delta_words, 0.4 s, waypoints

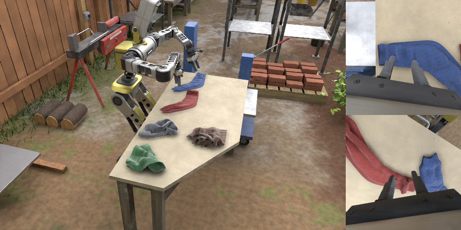R 46 931 1786, 11 99 5, -37 0 93, 40. L 207 945 2080, 39 92 -9, -47 12 -88, 41. Base. Camera 1803, 1 56 83, 100 -1 0

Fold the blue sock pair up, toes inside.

R left 26 up 16 near 124 tipnear 2 tipleft 4 L left 81 near 111 tipaway 10 cw 18 tipleft 10
